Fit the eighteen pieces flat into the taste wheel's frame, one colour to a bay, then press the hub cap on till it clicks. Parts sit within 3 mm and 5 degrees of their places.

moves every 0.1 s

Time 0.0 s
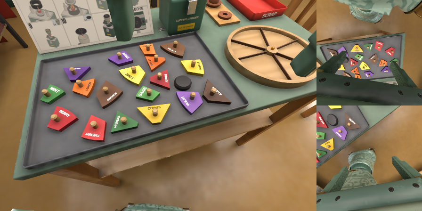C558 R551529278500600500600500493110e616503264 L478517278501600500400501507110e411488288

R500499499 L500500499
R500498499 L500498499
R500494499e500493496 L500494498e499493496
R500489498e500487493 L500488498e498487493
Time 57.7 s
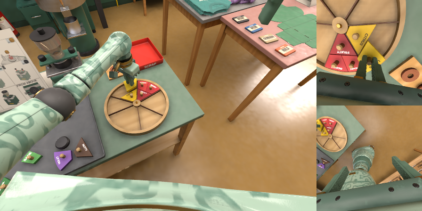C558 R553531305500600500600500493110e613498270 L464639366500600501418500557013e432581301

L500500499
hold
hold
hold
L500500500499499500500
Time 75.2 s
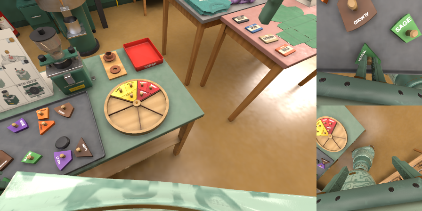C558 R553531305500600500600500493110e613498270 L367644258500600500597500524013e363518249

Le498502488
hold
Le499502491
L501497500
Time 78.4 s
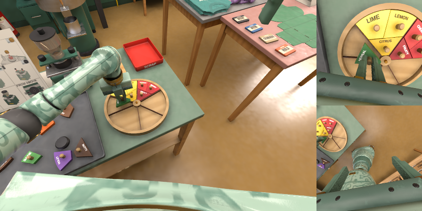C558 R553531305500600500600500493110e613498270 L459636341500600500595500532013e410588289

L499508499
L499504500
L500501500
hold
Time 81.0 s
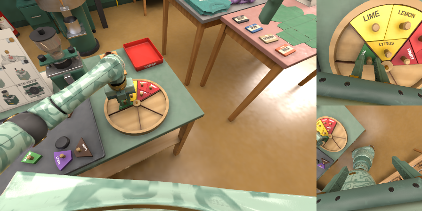C558 R553531305500600500600500493110e613498270 L460643341500600500595500532025e412590288

L499483499
L497478499
L490481495500498500500
L479488489500496500503e480496492
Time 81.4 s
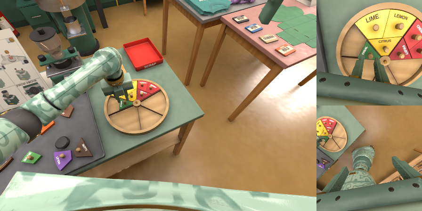C558 R553531305500600500600500493110e613498270 L458635340500600501594500533025e408587289

L463494482499493500500e467497480
L449499475499491500500e456494470
L439501471499489500500e450488462
L436501469499488500500e449482457
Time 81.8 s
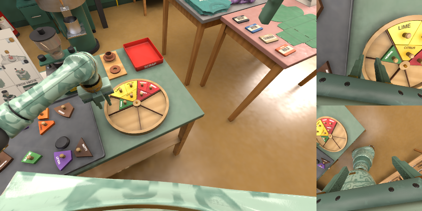C558 R553531305500600500600500493110e613498270 L439634331500600501589500545028e391585277

L434501468499488500500e450475454
L433502467499488500500e453468453
L433502468499488500500
L434501467499487500500
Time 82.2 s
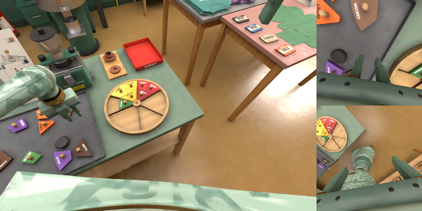C558 R553531305500600500600500493110e613498270 L410634318500600500580500560028e371571258

L435500467500488500500
L437500469500488500500
Re500500500 L438501470499489500500e490401507
L438500471499489500500e502419514
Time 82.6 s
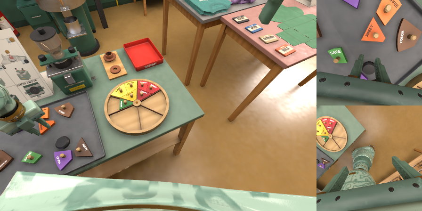C558 R553531305500600500600500493110e613498270 L384634305500600500570500572028e361536252

L433499470500487500500
L432499469501487500500
L433500469501488500500
L435500469500489500500
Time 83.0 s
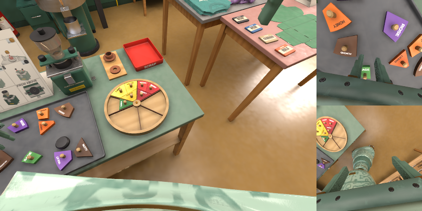C558 R553531306500600500600500493110e613498270 L359634293500600501557499582028e363519252

L436501469499489500500
L436501469500488500500
L437501470500489500500
L440501472500490500500e496525490
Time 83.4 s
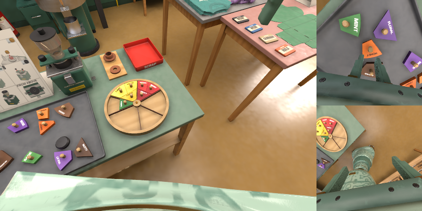C558 R553531306500600500600500493110e613498270 L327634279500600501540499592028e361524246

L450501477500491500500e496528494
L462501483500493500500e498525498
L475501488499496501500
L487502494499498501500
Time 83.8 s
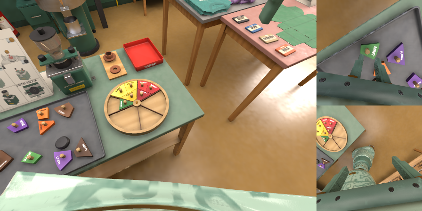C558 R553531305500600500600500493110e613498270 L310634271501600501530499595028e360534245

L495503497
L499502499
hold
L500500500
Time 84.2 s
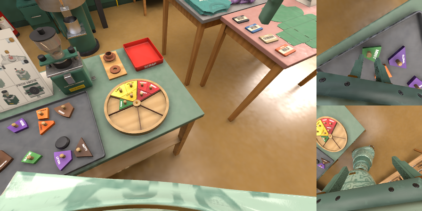C558 R553531305500600500600500493110e613498270 L309635270500600500530500596028e360536245

hold
hold
L500503499
L500506499
L499512499
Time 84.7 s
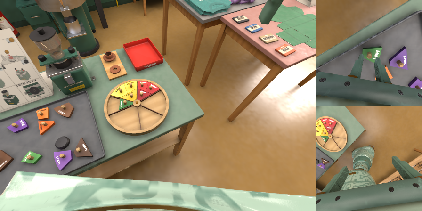C558 R553531305500600500600500493110e613498270 L308637270500600500530500595028e360537246

L499515500
L500514501
L500510501
L500508497
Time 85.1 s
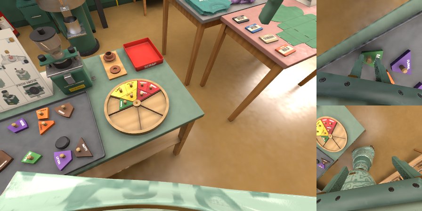C558 R553531305500600500600500493110e613498270 L308642270500600500530500596028e361543248

L500506496500499500500
L499503497501499500472
Re500499501 L500501499501500500500
hold
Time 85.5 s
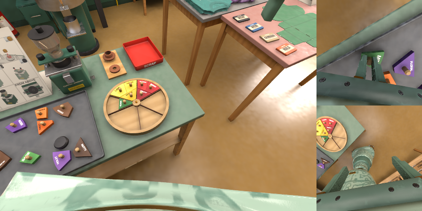C558 R553530305500600500600500493110e612498270 L308642269500600500529500596013e360543247

L499500499
hold
hold
Le500503497
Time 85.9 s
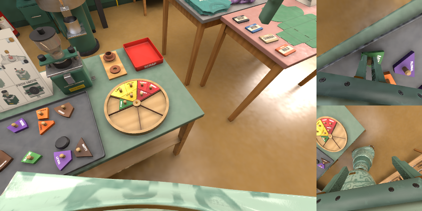C558 R553531305500600500600500493110e613498270 L308643269499600500529501596013e361543248

L499499499e500503496
Re500499500 Le500503495
Le499501497
L500500497e499500498
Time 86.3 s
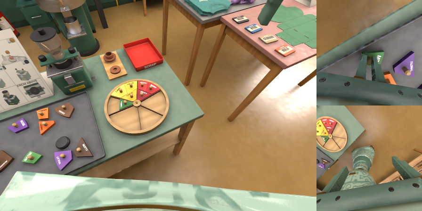C558 R553531306500600500600500493110e613498270 L308644269500600500530500596013e361544247

Le499500499
Le499500499
L500499499e499500498
Le499506486
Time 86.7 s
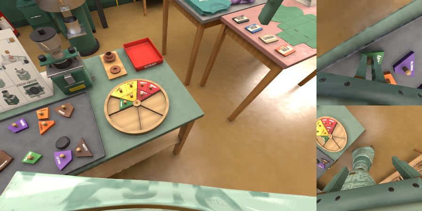C558 R553531306500600500600500493110e613498270 L308644269500600500530500595013e361545247

Le499510482
L497498498e500512479
Le501513479
Le502513483
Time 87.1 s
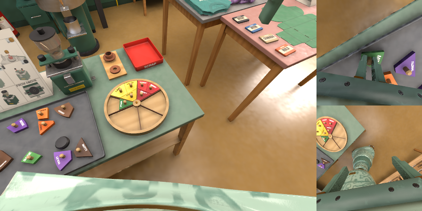C558 R553531305500600500600500493110e613498270 L308643269500600500530500595013e361548240

Le503514487
Le504516487
L501500502e505517489
Le505518492
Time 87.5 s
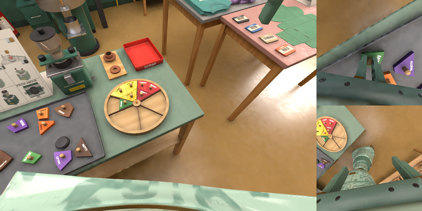C558 R553531305500600500600500493110e613498270 L308643269500600500530500596013e362555235

Le506519493
L500500500e507519494
Le507520496
Le508521498
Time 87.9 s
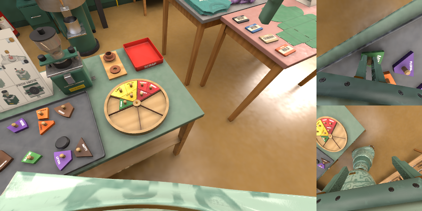C558 R553531305500600500600500493110e613498270 L308643269500600500529500596013e365563232

L500500501e509520501
Le509520504
L500500500500501501500e510521504
L500497500e508516503
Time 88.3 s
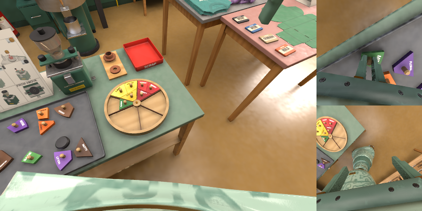C558 R553531305500600500600500493110e613498270 L308644269500600500529500596013e369572233

L500492500e503506500
L500484500500500500500
L500476499
L503472500500499500500
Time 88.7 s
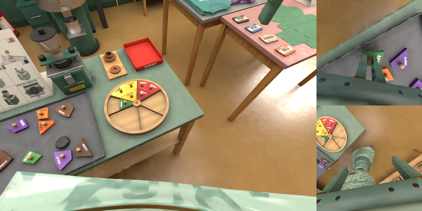C558 R553531306500600500600500493110e613498270 L308636269500600500529500596013e369572231

L509476503500497499500
L520483510500493499500
L534491518499487499500
L546496525499482499500
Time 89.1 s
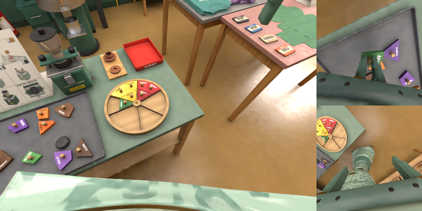C558 R553531306500600500600500493110e613498270 L319630275499600500516500599013e370573225

L556499530500479498500
L561499532500478498500
L562500533500477498500
L563500534500477498500e498499506
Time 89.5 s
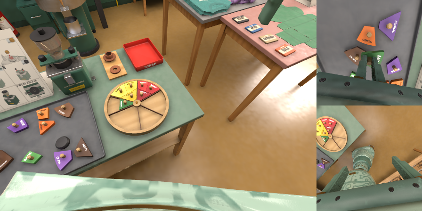C558 R553531306500600500600500493110e613498270 L344630288499600500483500599013e372574221

L563499534500477498500e495497512
L563499534500477498500e492493519
L562499533500477498500e490490526
L563499534500477498500e490488534
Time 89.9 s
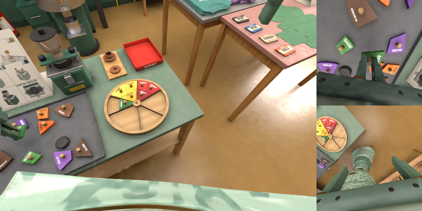C558 R553531305500600500600500493110e613498270 L370630302499600500452499588013e369571228

L563499534499477498500e491489541
L562499533499477499500e497495546
L562499533500476499500e507509546
L561498533501477499500e518523545
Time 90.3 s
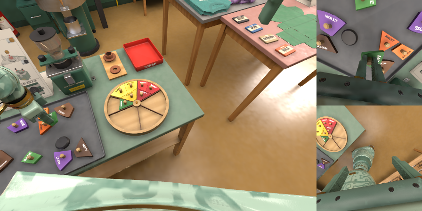C558 R553531305500600500600500493110e613498270 L396630316499600500425500566013e368570247

L562498534501477499500e527530547
L562498534500477499500e533529548
L561498534500478499500e537524548
L561498533500478500500e540520547
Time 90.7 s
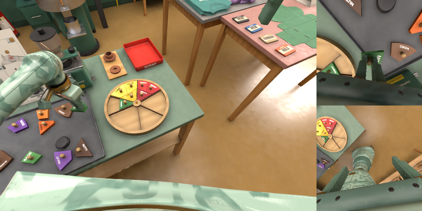C558 R553531305500600500600500493110e613498270 L422630330500600500407500537013e382581267

L560498532500478500500e542514545
L554499529501480500500e541510538
L545501524501483500500e537507529
L534507518501487499500
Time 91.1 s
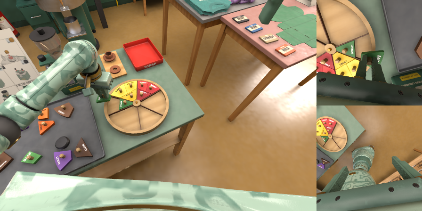C558 R553531305500600500600500493110e613498270 L443630342499600500401499511013e399586284

L522514511500491499500
L512518506500495499500
L504517502
L500513500
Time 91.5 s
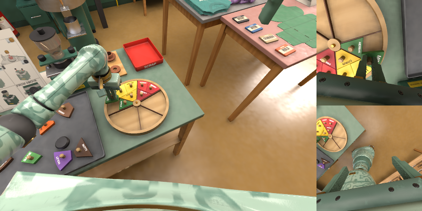C558 R553531305500600500600500493110e613498270 L447637344500600500400500504013e406589286

L500507499
L500503499
hold
hold
hold
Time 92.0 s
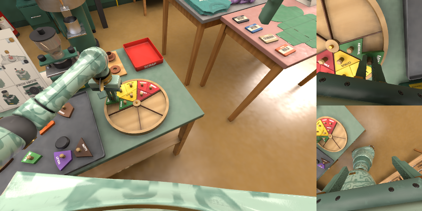C558 R553531305500600500600500493110e613498270 L447638344500600500400500505013e407590285

L500500500
L500502501501499501500
L500504501501499502500
L500505500
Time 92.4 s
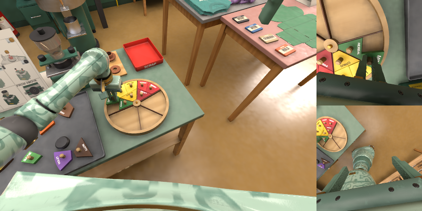C558 R553531305500600500600500493110e613498270 L447640344499600501400499504013e407590285

L500504500
L500504499
L500504499
L500505500
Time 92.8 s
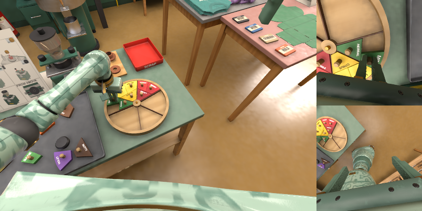C558 R553531305500600500600500493110e613498270 L447642344499600501400499504013e408591285

L500504500
L500503500
L500502500
hold
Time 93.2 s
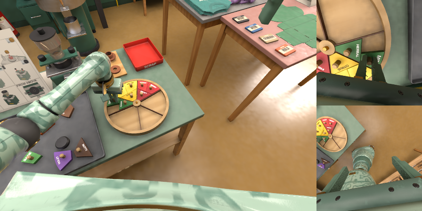C558 R553531305500600500600500493110e613498270 L447643345499600501400499504013e408591285

hold
L500500500500500500512
hold
L500499500
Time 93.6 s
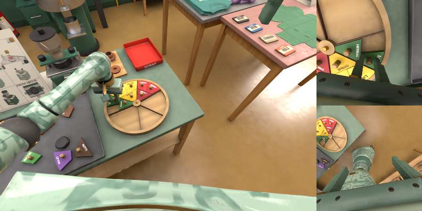C558 R553531305500600500600500493110e613498270 L447643345498600501400498504025e408591285

L500494499
L499489499
L499482499500501500500
L497478498500502500500
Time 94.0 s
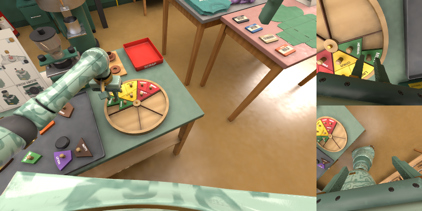C558 R553531305500600500600500493110e613498270 L447638344499600501400499505025e407590285

L489482492500507500500
L480489485499513500503
L468496473499521500500e469498475
L461500463499528500500e461497463
